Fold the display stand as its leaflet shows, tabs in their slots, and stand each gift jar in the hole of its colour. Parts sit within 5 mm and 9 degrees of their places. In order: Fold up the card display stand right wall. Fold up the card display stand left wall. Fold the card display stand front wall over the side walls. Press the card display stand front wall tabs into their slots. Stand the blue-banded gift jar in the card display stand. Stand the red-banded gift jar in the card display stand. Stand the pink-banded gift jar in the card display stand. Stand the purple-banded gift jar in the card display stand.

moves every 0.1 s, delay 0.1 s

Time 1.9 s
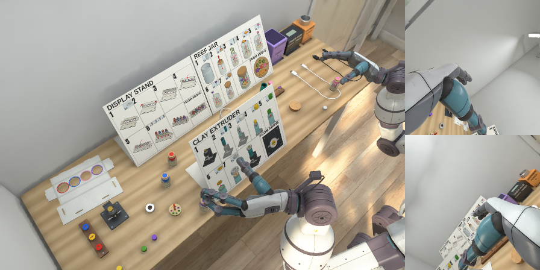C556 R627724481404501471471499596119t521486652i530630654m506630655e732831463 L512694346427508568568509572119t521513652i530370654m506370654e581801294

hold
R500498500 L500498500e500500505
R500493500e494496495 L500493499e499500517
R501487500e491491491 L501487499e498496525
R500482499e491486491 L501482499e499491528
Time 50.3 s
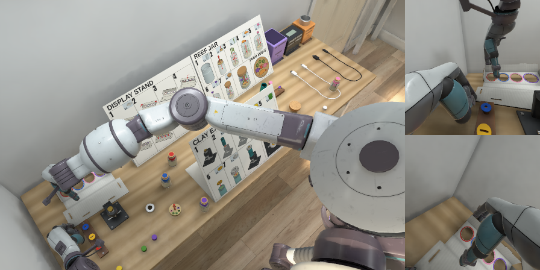C556 R364783379501600500420501560105t522494653i530617656m506622655e488693403 L374793344486579560586539468000t529445600i526440654m508446593e496779238

R506513490i500503499e500499500 Li500504499
R508497488i500502500 Li499499500
R509490486 Li499500500
R509488486 Li500501499
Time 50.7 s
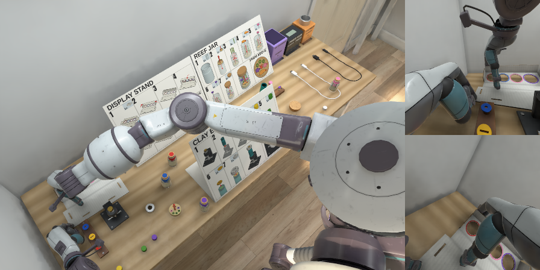C556 R367788375500600500420500561109t522494653i530625654m506622655e488693403 L374793344486579560586539468000t529445600i526440654m508446593e496779238

R508490487i500496501 Li499500500
R508492486 Li500503498
R510493484i500493501 Li499499500
R511494483 Li499500500
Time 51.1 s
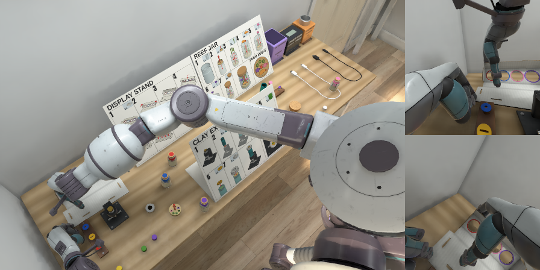C556 R371783370499600500420499561110t522494653i529627653m506622655e489688405 L374793344486579560586539468000t529445600i526439653m508446593e496779238

R512495482i501491502e500489501 Li499500500
R512496480e500489499 Li501508497
R513497479i501491502e500491499 Li500504498
R513497480e500492499 Li500505498
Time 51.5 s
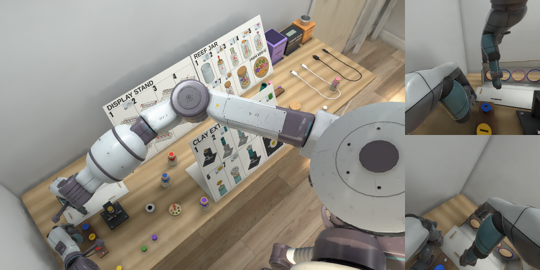C556 R376780363499600500420499561109t522494653i530624654m506622655e489684406 L374793344486579560586539468000t529445600i526440653m508446593e496779238

R513498480i501493502e500493499 Li501506498
R513499480i501492502e499494498 Li502512495
R513503480 Li501509497
R512505481i500490502 Li502511496
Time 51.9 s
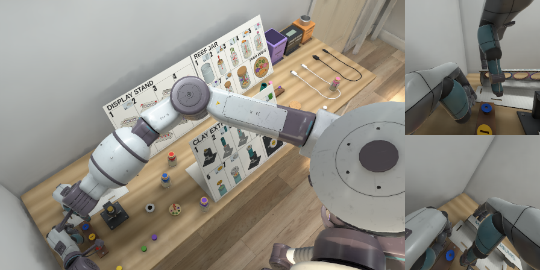C556 R382778355499600500421499561109t522494653i530624654m506622655e489681405 L374793344486579560586539468000t529445600i526441653m508446593e496779238

R511506482 Li502513494
R510509484 Li503514494
R509510486 Li503514493
R507510489 Li502512494
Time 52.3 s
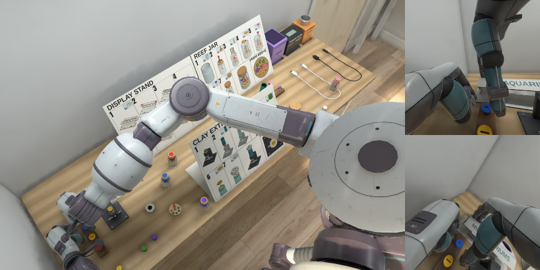C556 R386780349499600500420499560107t522494653i530621655m506622655e488682404 L374793345486579560586539468000t529446600i526443653m508446593e495779239

R505508491 L502512501i503514493
R504507493i501496501e499499496 Li503513494
R504506494i501496501
R503506494
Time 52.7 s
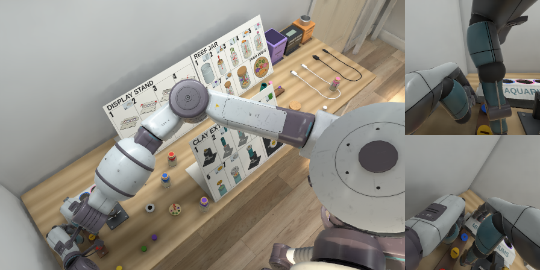C556 R389782345499600501420499560107t522494653i530620655m506623655e488682403 L374793344486579560586539468000t529446600i527447651m508446593e496779239

R502505495i500497501
Li502511495
R500503498i500497500 Li502510495
Ri500497500m500498499 Li502509495
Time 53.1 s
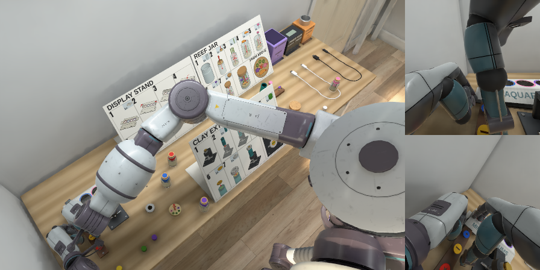C556 R390782344499600501420499561108t522494653i530620655m506624655e488682402 L374793344486579560586539468000t529447600i527447651m508446593e496779238

Ri500498500m500497499 Li501507496
R499502501t500503500i500498500m500499500 Lt501498499
R503497510499497499500t500506501i500496500m500500501 Lt501498499i501506497
R506491522500495499500t500506501 L501510501t500498499i501505497
